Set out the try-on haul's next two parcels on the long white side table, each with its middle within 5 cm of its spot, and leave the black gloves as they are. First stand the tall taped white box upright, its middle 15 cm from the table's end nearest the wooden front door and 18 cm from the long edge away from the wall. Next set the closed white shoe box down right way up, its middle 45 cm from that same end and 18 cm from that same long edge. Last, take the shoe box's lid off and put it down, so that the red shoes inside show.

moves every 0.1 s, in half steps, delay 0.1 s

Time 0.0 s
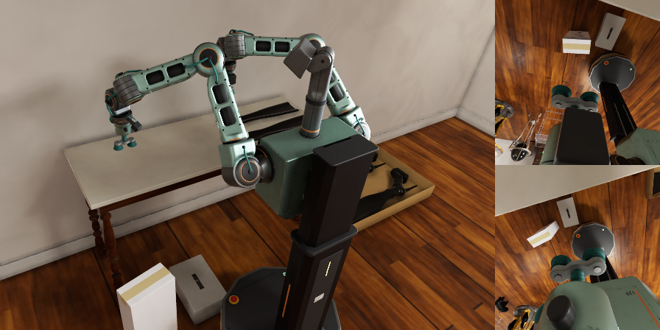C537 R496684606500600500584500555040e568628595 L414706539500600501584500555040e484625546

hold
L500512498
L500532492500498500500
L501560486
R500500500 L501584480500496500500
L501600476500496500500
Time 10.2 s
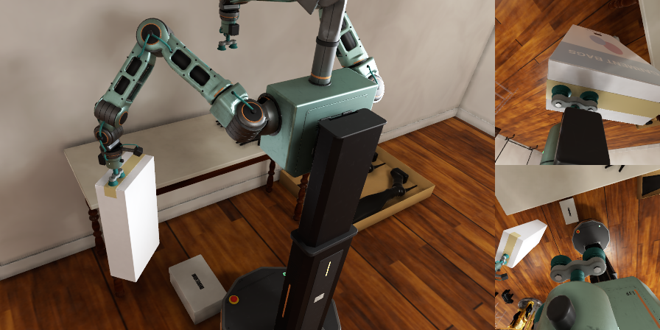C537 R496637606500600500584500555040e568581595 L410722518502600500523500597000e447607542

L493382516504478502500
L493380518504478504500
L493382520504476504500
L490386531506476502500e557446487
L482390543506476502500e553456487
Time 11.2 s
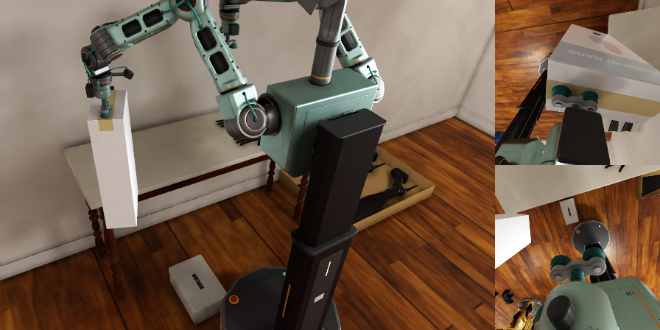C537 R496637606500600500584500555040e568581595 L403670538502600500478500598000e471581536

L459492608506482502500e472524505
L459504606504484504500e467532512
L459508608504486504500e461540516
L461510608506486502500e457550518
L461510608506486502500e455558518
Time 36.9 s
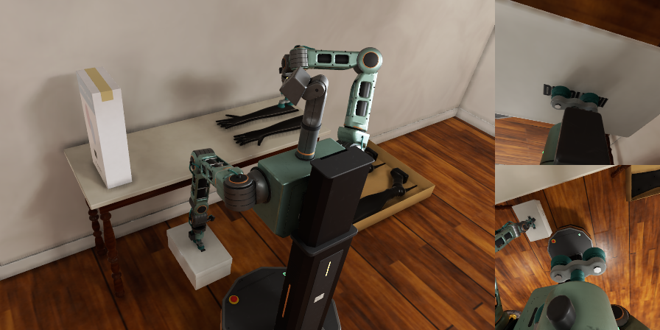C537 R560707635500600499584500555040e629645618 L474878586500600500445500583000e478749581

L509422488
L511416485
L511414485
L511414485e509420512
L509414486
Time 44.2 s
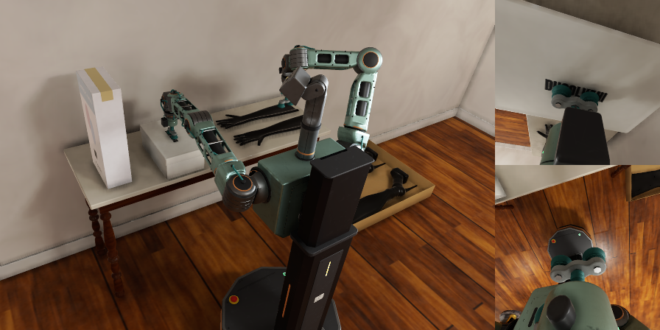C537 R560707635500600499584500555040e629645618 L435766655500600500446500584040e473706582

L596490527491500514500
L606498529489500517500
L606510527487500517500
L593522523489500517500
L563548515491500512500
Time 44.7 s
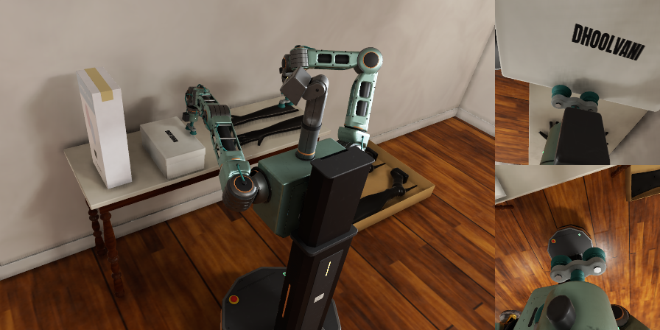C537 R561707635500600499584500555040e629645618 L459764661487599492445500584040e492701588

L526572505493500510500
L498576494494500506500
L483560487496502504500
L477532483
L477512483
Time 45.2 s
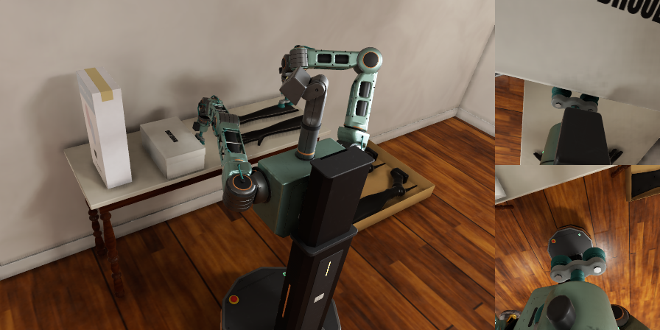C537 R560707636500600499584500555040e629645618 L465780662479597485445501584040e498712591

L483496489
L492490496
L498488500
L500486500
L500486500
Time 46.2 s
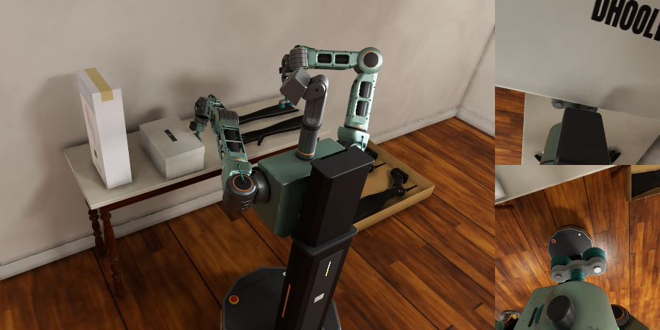C537 R560707635500600499584500555040e629645618 L462776660479597485446501584040e497707591

L500486500
L500488500
L500488500
L500488500
L504504502
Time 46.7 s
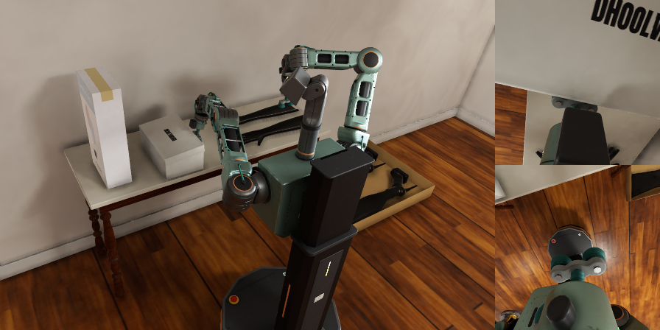C537 R560707635500600499584500555040e629645618 L462773660479597485446501584040e498705590

L508524504
L512534507
L514530509
L519502513502500498500
L521468513504500496500
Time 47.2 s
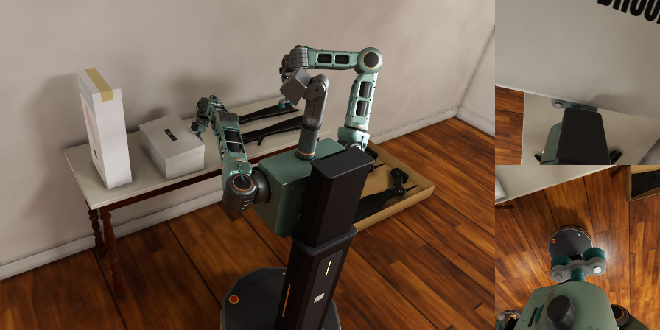C537 R560707635500600499584500555040e629645618 L464778661479597485445501584040e498710591

L512432507506500492500
L498414498507498490500
L475416479509498488500
L458434460509500486500
L441462439509500486500
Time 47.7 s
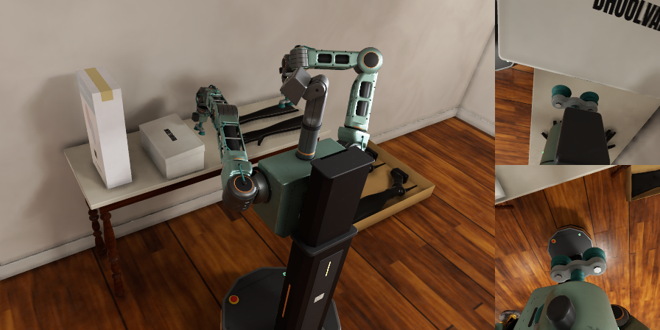C537 R560707635500600499584501555040e629645618 L465763661486599491445500584040e496697588

L430486427509500486500
L428500426507500488500e445442451
L434502433507500490500e452458456
L449502447506500492500e460474468
L464500464504500494500e473486477
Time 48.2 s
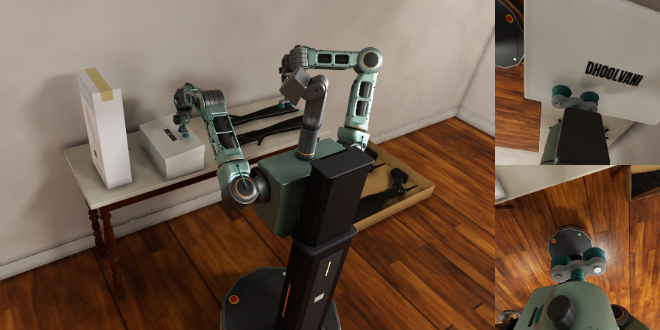C537 R560707635500600499584500555040e629645618 L448758645497600498445500584040e483679576

L481500481
L496500494500500498500
L500500500
hold
L500502498500500500460
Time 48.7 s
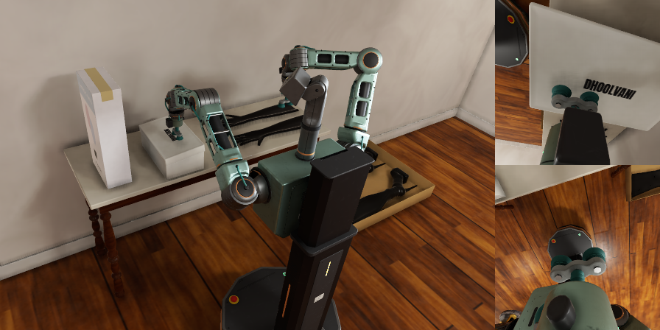C537 R560707635500600499584501555040e629645618 L443758640501600500445500584040e479677573

L498512496504500494500
L496524494507500490500
L494532494507500488500
L496534496507500490500
L498528498
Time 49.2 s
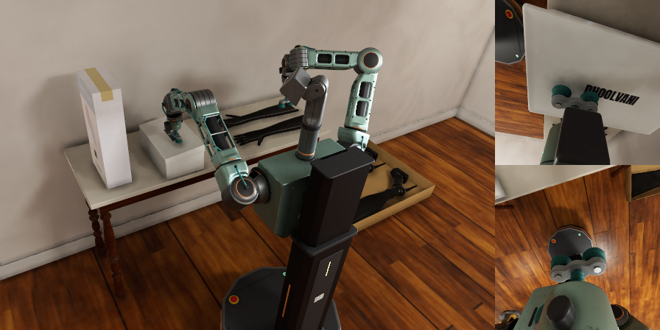C537 R560707635500600499584500555040e629645618 L443763639506600504446501584000e475679571

L502522500502500498500
L502512500
hold
L500500502498500500500
L500492502496500504500
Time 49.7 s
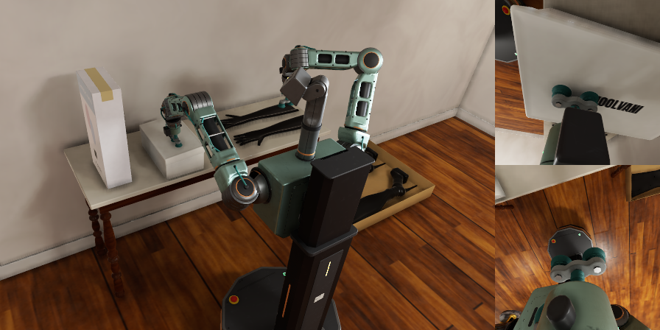C537 R561707635500600500584501555040e629645618 L442767639508600505446500584000e473681571

L500486500494500506500
L500484500494500508500
L500484500495500510500
L498482500494500508500
L498470500
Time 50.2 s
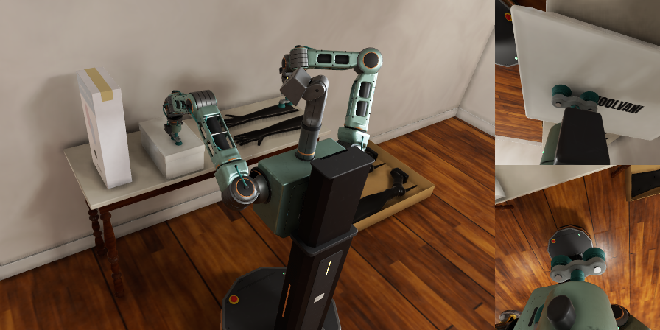C537 R560707635500600499584501555040e629645618 L442764639502600501445500584000e477679573

L498462500
L498462500
L500470498
L500482500
hold
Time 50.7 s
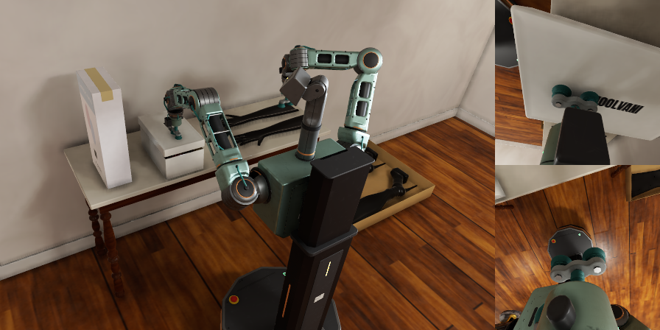C537 R560707635500600500584500555040e629645618 L442756639500600500445500584000e479676572

L500500500
hold
L502498502
L515498511
L531500524500500502500
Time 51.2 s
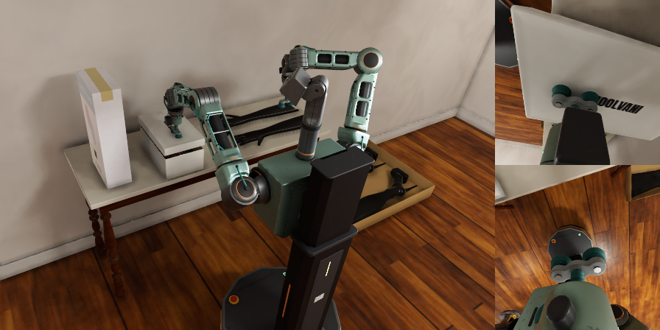C537 R560707635500600500584500555040e629645618 L443755639500600500445500584000e479675572

L550500539
L567498553
L577498560
L583498564
L586498568
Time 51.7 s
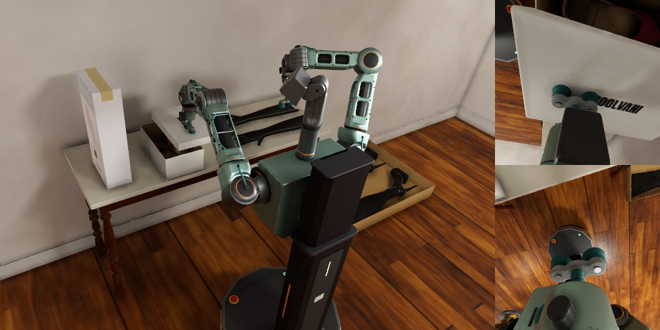C537 R560707635500600500584500555040e629645618 L459755651500600499445500584000e486679577

L588498568502500500500
L585500566
L583504564
L569528555
L550558539
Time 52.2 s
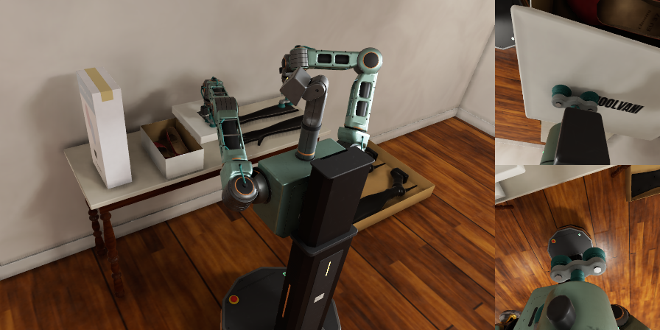C537 R560707635500600500584500555040e629645618 L481755668500600500445500584000e497691586

L525582521
L508592506
L500594500
L500592498
L500580500
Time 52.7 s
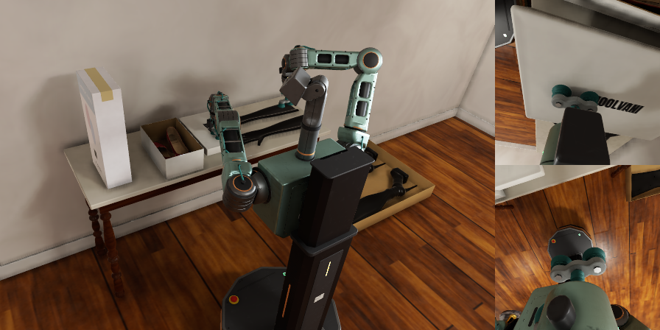C537 R560707635500600500584500555040e629645618 L486777671500600500445500584000e500708591

L498564500
L500544500
L500526500
L500512500
L500506500500498500530
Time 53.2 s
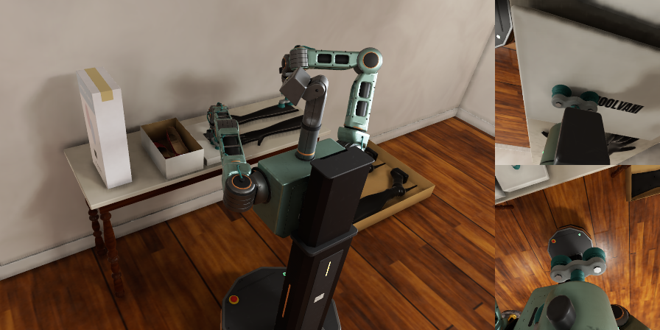C537 R560707635500600500584500555040e629645618 L486790671500600500445500584000e500719592

hold
L500504500
hold
hold
hold
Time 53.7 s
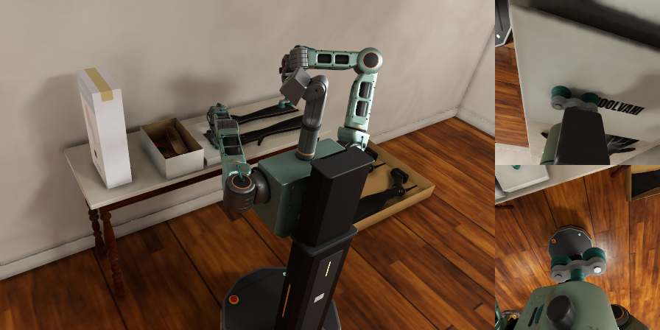C537 R560707635500600499584501555040e629645618 L486790671500600500445500583040e500719592

hold
hold
L500482500
L500462500
L500438498
L500422494
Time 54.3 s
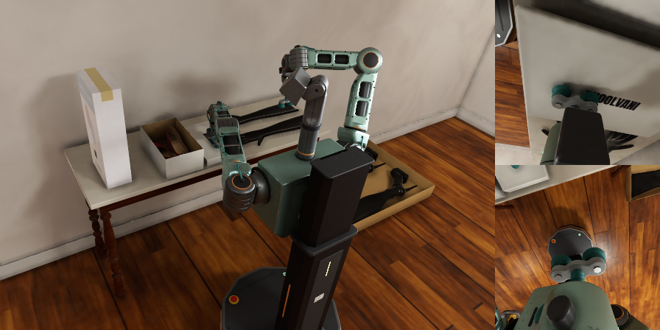C537 R560707635500600499584500555040e629645618 L486787671500600500444500583040e500716592

L503412480
L506412464
L511416445
L515420433e508374452
L514422427e511382445
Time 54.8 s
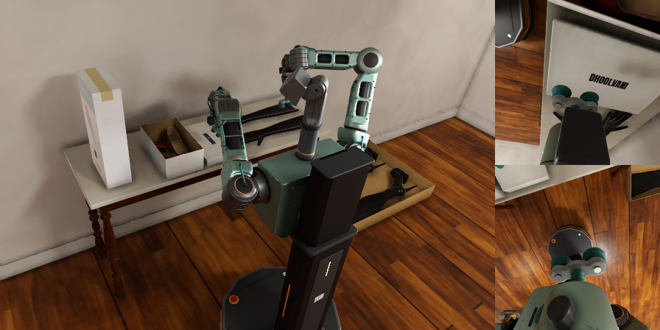C537 R560707635500600499584501555040e629645618 L487766664499600501444499583040e500690587

L512426427e513398443
L513430433
L513438439
L510450453
L506466468
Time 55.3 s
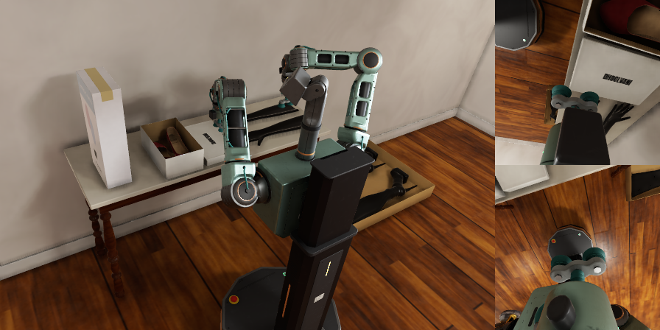C537 R560707635500600499584501555040e629645618 L491747646499600501445499583040e503664572

L501482484
hold
hold
L500502500
hold
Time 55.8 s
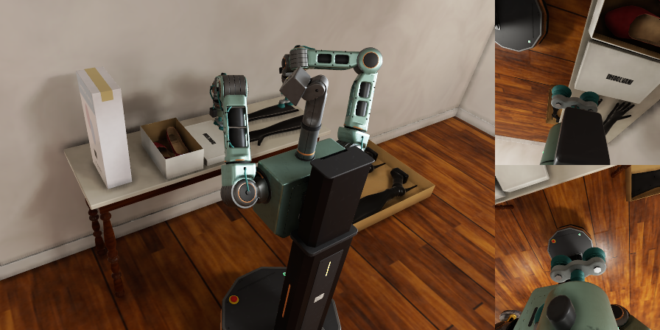C537 R560707635500600499584500555040e629645618 L491743642499600500445500583040e504659568

hold
hold
hold
hold
hold
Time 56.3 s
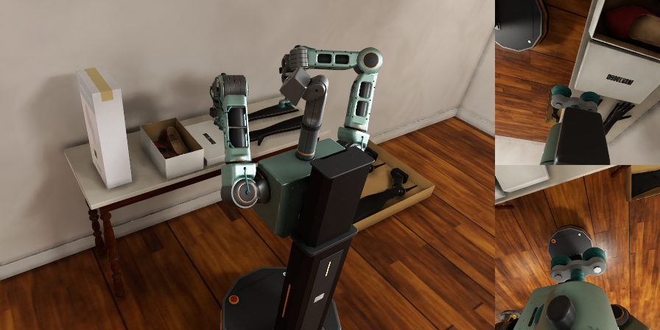C537 R560707635500600499584500555040e629645618 L491743642499600500445500583040e504659568

hold
hold
hold
hold
hold
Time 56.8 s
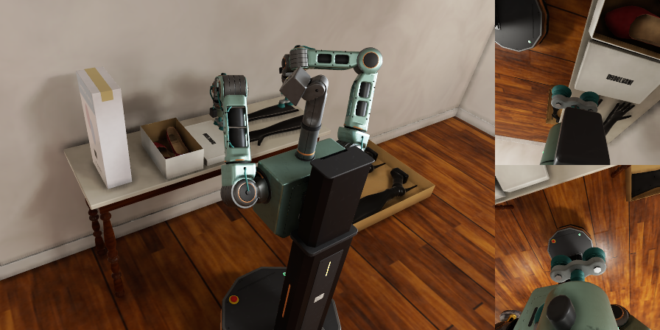C537 R560707635500600499584500555040e629645618 L491743642499600500445500583040e504659568

done
